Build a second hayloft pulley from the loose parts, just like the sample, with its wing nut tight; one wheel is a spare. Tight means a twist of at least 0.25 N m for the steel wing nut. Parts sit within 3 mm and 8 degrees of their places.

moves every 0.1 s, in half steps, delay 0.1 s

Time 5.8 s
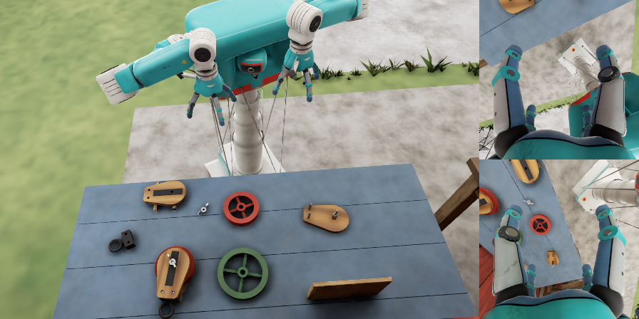C555 R475687427500600499591500541126t500427623i572500623m500572623r428500623e409664432 L540678440499600500409499458126t500573623i573500623m500427623r427500623e585647491

B558497459
B557496465
B553495472
B543495481
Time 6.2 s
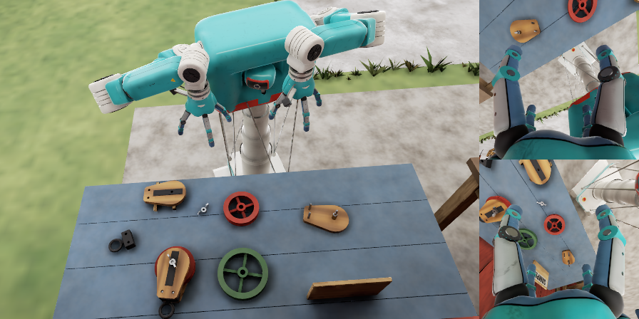C555 R469687409500600499596500528126t500427623i572500623m500572623r428500623e405664425 L536678413499600500404500471126t500573623i573500623m500427623r427500623e588647458

B530494495
R497494511500500500500 B516493510
hold
hold
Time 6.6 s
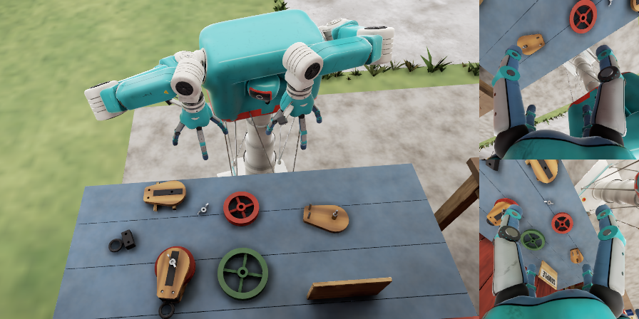C555 R470687402500600500596500526126t500427623i572500623m500572623r428500623e406664418 L536678405499600500404500472126t500573623i573500623m500427623r427500623e589646449

hold
L498498501
hold
hold
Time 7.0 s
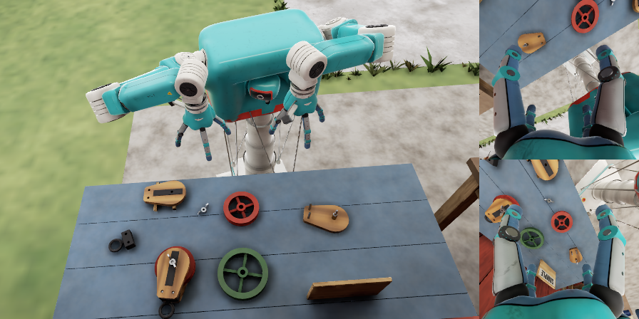C555 R471687402500600499596500527126t500427623i572500623m500572623r428500623e407664417 L537678405499600500404499472126t500573623i573500623m500427623r427500623e590647449

hold
hold
hold
B500500500 E501500
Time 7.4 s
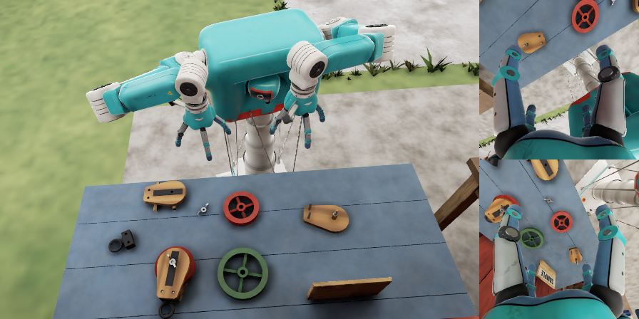C555 R471687402500600500596500527126t500427623i572500623m500572623r428500623e407664417 L537678405499600500404500472126t500573623i573500623m500427623r427500623e590647450

E514509
E542526
E574546
E597560
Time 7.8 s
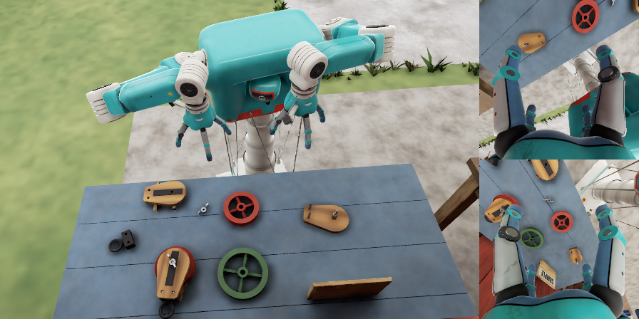C555 R471687402500600500596500527126t500427623i572500623m500572623r428500623e407664417 L537678405499600500404500472126t500573623i573500623m500427623r427500623e590647449

E600562
E582551
E551531
hold
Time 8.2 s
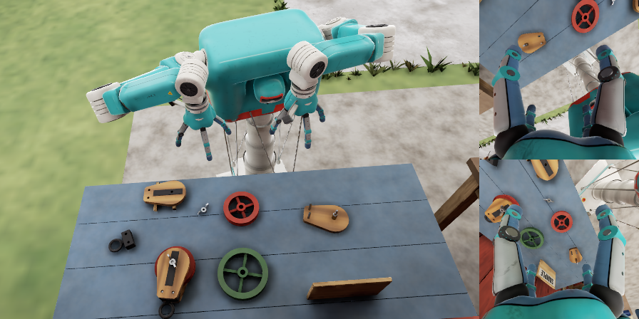C555 R471687402500600500596500527126t500427623i572500623m500572623r428500623e407664417 L537678405499600500404500472126t500573623i573500623m500427623r427500623e590647450

hold
hold
hold
hold
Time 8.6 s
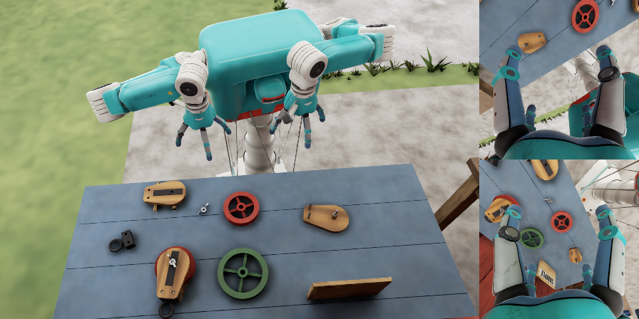C555 R471687402500600499596500527126t500427623i572500623m500572623r428500623e407664417 L537678405499600500404500472126t500573623i573500623m500427623r427500623e590647450

hold
R486510497500510500500t500506500i494500500m500494500r506500500e484498513 L509514498500498500500
R472524489500522500500t500512500i488500500m500488500r512500500e468494527 L518534492500496500500
R457540481500536500500t500511500e454490542 L528556487500494500500
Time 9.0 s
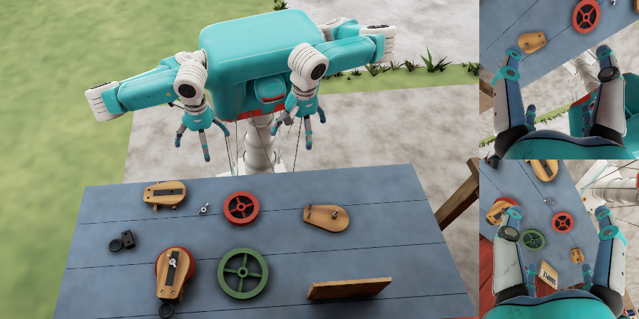C555 R468689401500600500598500520120t500433624i567500624m500567624r433500624e404664420 L539682404500600500405500470126t500573623i573500623m500427623r427500623e592648449

R444550475500546500500t500509499i490500499m500490499r510500499e449502545 L534570482500492500500
R434560469500554500500t500506500i490500500m500489500r510500500e449512545 L540584479500490500500
R428568465500560500500t500506500i489500500m500489500r511500500 L545592477500488500500
R426570465498562500500t500505500i488500500m500488500r512500500 L548592475500488500500
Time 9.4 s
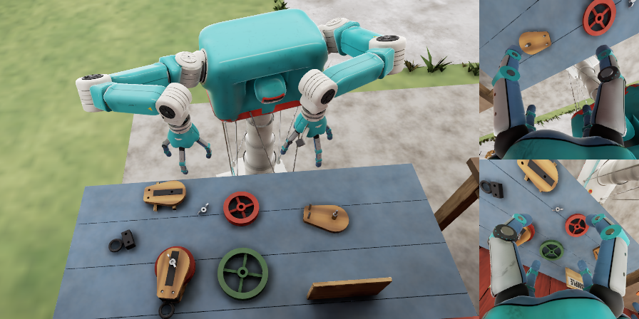C555 R454703394500600500598500481097t500443623i554500623m500553623r446500623e393665430 L547700399500600500407500463126t500573623i573500623m500427623r427500623e601657446

R424570466498562500500t500506500i489500500m500489500r511500500 L547592477500490500500
R424570466500562500500t500507500i489500500m500488500r511500500 L545592477500490500500
R424570466500562500500t500508500i495500500m500495500r505500500 L545594477500488500500
R426570465500560500500t500509500i495500500m500495500r505500500 L546592475498488500500
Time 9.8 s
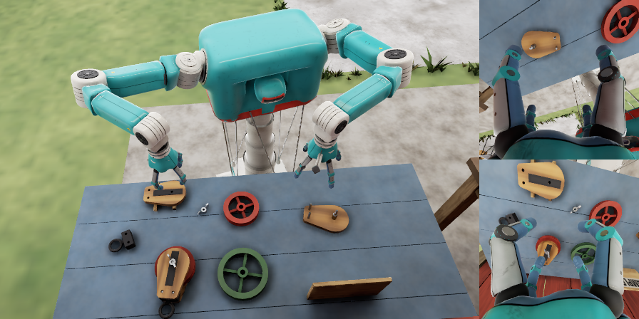C555 R438718386500600500579500439076t500451623i542500623m500541623r458500623e386669437 L558721394500600501410500456126t500573623i573500623m500427623r427500623e608668445

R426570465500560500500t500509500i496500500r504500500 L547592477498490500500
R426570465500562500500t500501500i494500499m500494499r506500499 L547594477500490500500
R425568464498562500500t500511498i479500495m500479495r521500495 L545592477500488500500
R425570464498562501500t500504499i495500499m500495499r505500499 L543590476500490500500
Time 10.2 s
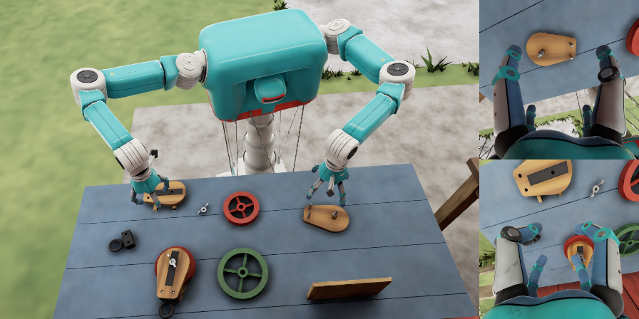C555 R422734378500600500544500410062t500459623i535500622m500534622r465500622e384672440 L568741388500600501414500448126t500573623i573500623m500427623r427500623e613680444

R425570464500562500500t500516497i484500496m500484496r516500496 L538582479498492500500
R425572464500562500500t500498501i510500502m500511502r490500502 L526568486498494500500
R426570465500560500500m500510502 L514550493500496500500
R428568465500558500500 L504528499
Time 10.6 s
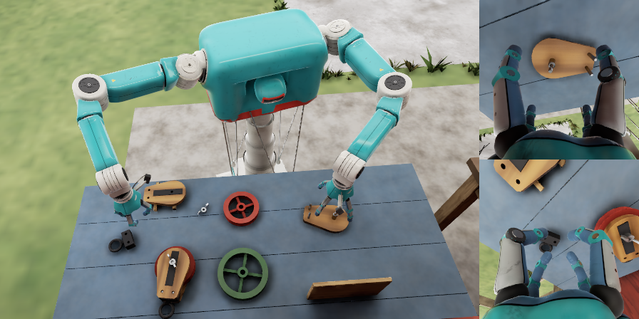C555 R406750370500600501500501400054t500464623i532500622m500532622r468500622e384678437 L574757385500600500417500444126t500573623i573500623m500427623r427500623e613689444

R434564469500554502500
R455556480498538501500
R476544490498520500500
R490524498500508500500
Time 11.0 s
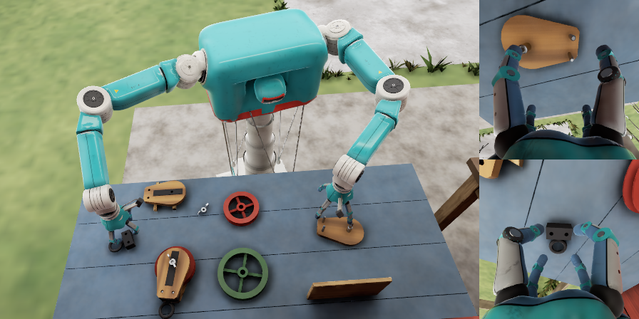C555 R396763365500600500471500404063t500462623i538500623m500538623r462500623e386684433 L574758385500600500417500444126t500573623i573500623m500427623r427500623e613690444

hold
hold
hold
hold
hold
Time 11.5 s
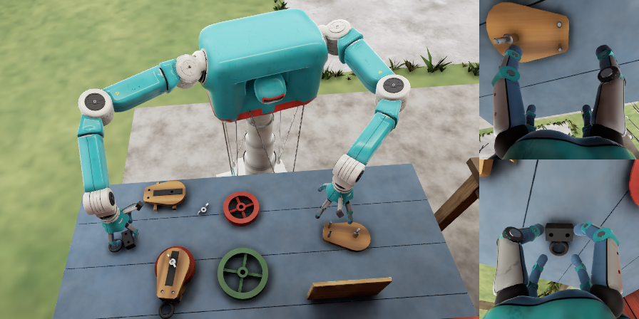C555 R395764365500600501470500405063t500462623i538500623m500538623r462500623e386685433 L574758385500600500417500444126t500573623i573500623m500427623r427500623e613689444

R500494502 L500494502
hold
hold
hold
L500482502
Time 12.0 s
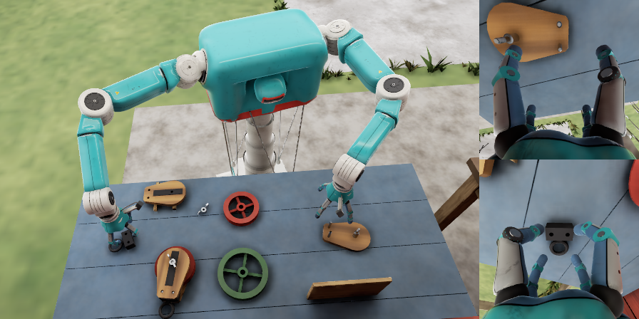C555 R395763365500600500470500405063t500462623i538500623m500538623r462500623e386685433 L574758385500600500417500444126t500573623i573500623m500427623r427500623e613689444

L500466502
L500460502
L500466502
L500478502
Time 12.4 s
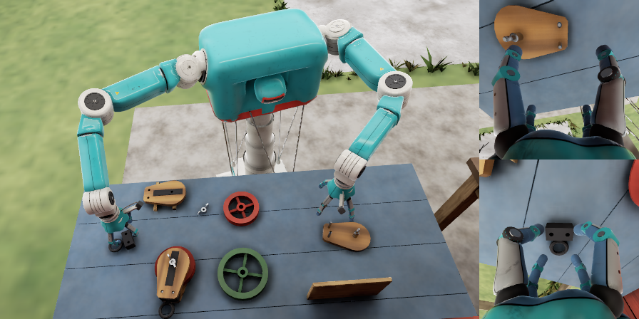C555 R395763365500600500470500405063t500462623i538500623m500538623r462500623e386685433 L574751385500600500417500444126t500573623i573500623m500427623r427500623e614686444

L500490502
hold
hold
B501500500
B510500500
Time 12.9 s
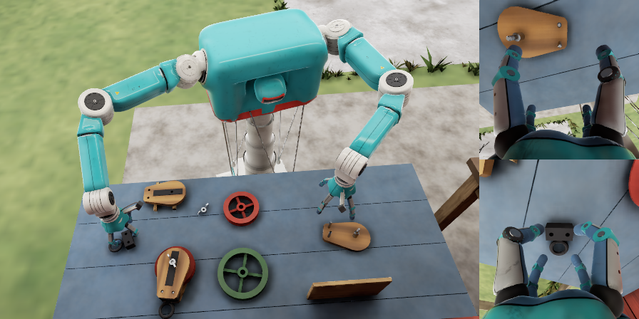C555 R395763365500600501470500405063t500462623i538500623m500538623r462500623e386685433 L574750385500600500417500444126t500573623i573500623m500427623r427500623e614685444

L500498500 B524500500
R501500494500500500500 L501502494500500500500 B538500501
B546500502
B545500502
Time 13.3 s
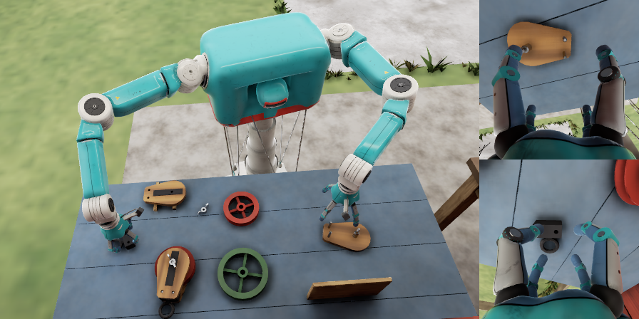C555 R398763354500600500470500405063t500462623i538500623m500538623r462500623e390685419 L577750373500600500417500444126t500573623i573500623m500427623r427500623e618685430

R499496506 B537500503
B523500503
hold
hold
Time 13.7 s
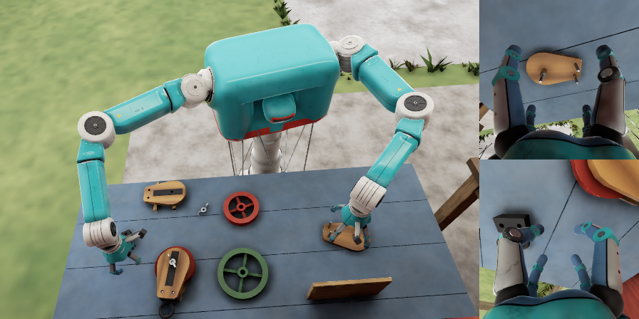C555 R403764341500600500470500404063t500462623i538500623m500538623r462500623e393685409 L581750361500600500417500444126t500573623i573500623m500427623r427500623e621685421

hold
hold
hold
hold
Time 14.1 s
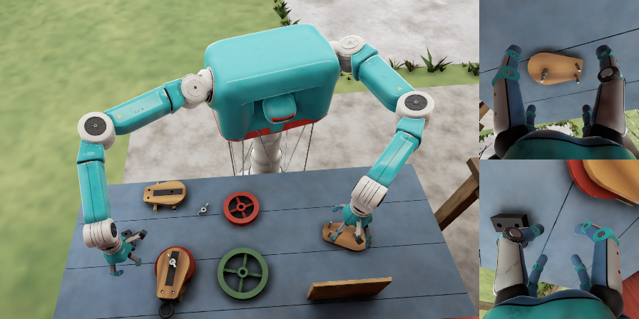C555 R403764340500600500471500404063t500462623i538500623m500538623r462500623e393685408 L582750361500600500417500444126t500573623i573500623m500427623r427500623e621685420

hold
hold
hold
L512506511500498500500
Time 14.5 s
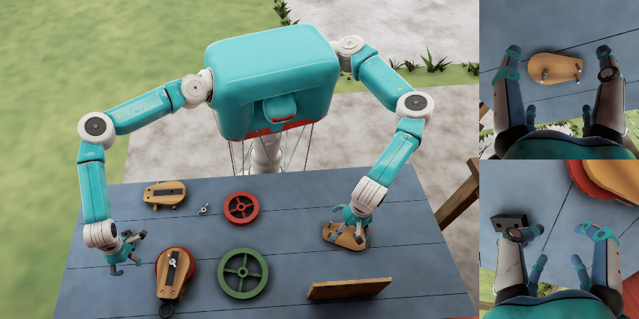C555 R403763341500600500471500404063t500462623i538500623m500538623r462500623e393685408 L581750361500600500417500444126t500573623i573500623m500427623r427500623e621685420

L524514521
L534522528500496500500
L536526530500496500500
L525528523
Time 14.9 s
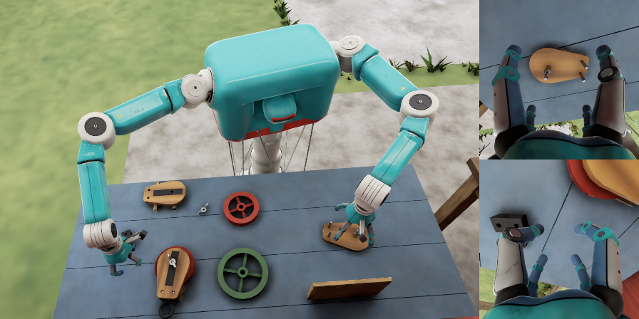C555 R403763341500600500471500404063t500462623i538500623m500538623r462500623e393685408 L587754365500600500419500442126t500573623i573500623m500427623r427500623e628687424

L513528514500498500500
L503516505
L499506502
hold
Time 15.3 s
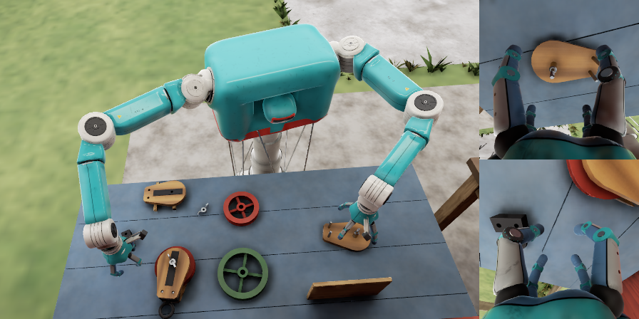C555 R403763341500600500471500404063t500462623i538500623m500538623r462500623e393685408 L589759367500600500419500441126t500573623i573500623m500427623r427500623e630689425

hold
L500514500
L499534498
L499550498500502500500
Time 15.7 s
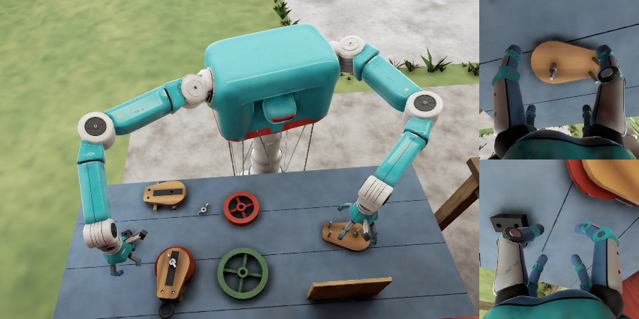C555 R403763341500600500471500404063t500462623i538500623m500538623r462500623e393685408 L589762367500600500419500441126t500573623i573500623m500427623r427500623e629691424

L499556498
L498554499
L498548499
L500540500
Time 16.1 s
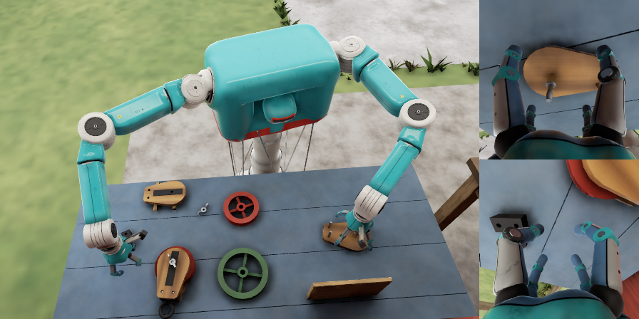C555 R403763341500600500471500404063t500462623i538500623m500538623r462500623e393685408 L589774367500600500419500442126t500573623i573500623m500427623r427500623e626698424

L500532500
L499518502
hold
hold
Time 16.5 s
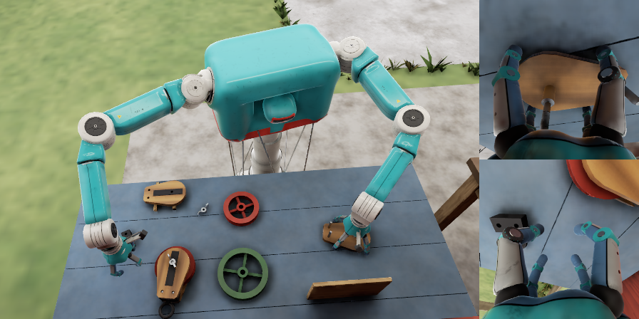C555 R403763341500600500471500404063t500462623i538500623m500538623r462500623e393685408 L589780366500600500419500442126t500573623i573500623m500427623r427500623e625701424

hold
Lt500495500i495500500m500505500r505500500
hold
Lt500495500i495500500m500505500r505500500
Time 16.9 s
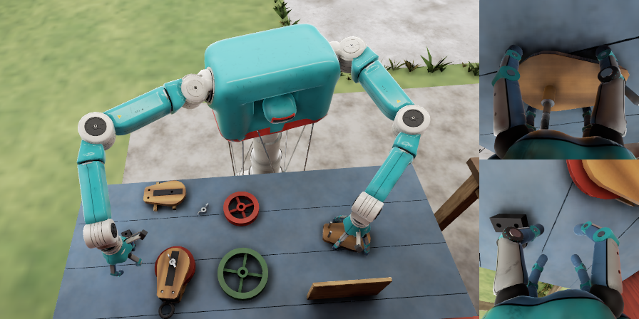C555 R403763341500600500471500404063t500462623i538500623m500538623r462500623e393685408 L589780366500600500419500442126t500570623i570500623m500430623r430500623e625701424

Lt500496500i496500500m500504500r504500500
Li496500500m500504500r504500500
Lt500497500i496500500m500504500r504500500
Lt500499500i501500500m500499500r504500500
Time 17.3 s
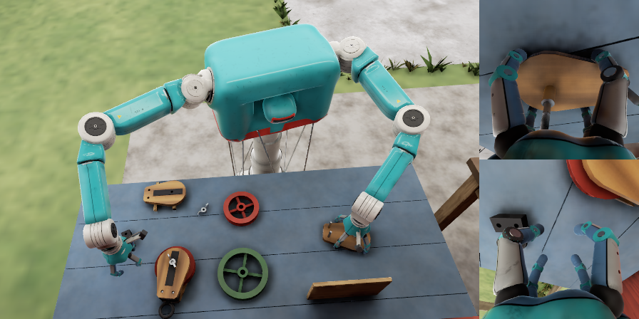C555 R403763341500600500471500404063t500462623i538500623m500538623r462500623e393685408 L589780366500600500419500442118t500566623i566500623m500434623r435500623e625701424

Lt500494501i489500502m500511502r510500502
Lt500480503i467500502m500532502r531500502
L500494500t500466500i448500495m500552495r550500495
L500478500t500463499i444500492m500555492r554500492
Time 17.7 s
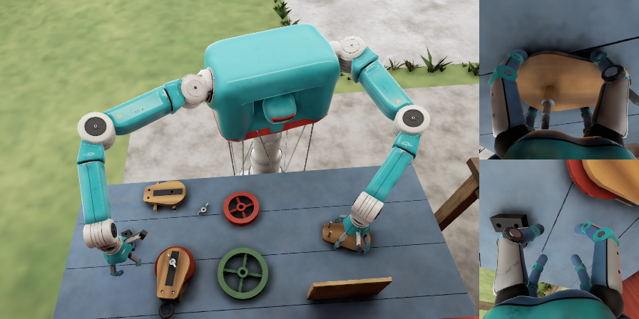C555 R403763341500600500471500404063t500462623i538500623m500538623r462500623e393685408 L589780366500600500419500442113t500563624i564500624m500436624r438500624e625701424

L498458501
L499436502
L499422502
L500418500
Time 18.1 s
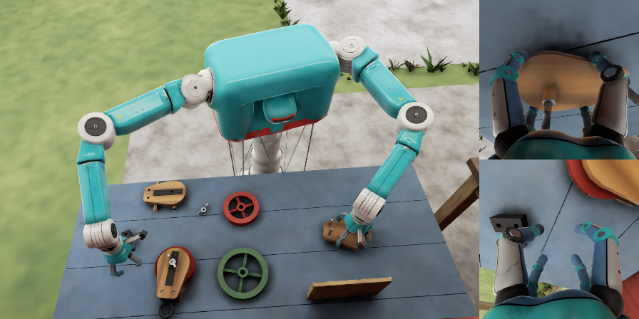C555 R403763341500600500471500404063t500462623i538500623m500538623r462500623e393685408 L589771366500600500419500442112t500563624i563500624m500437624r438500624e628694424

L498424501
L499436502
L499452502
L502472501
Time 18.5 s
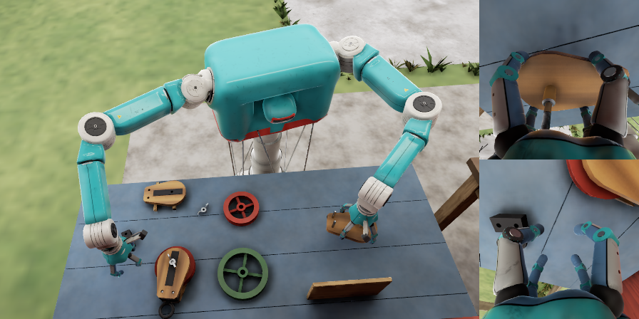C555 R403763341500600500471500404063t500462623i538500623m500538623r462500623e393685408 L589757366500600500419500442112t500563624i563500624m500437624r438500624e629687425

L499488502
hold
hold
hold
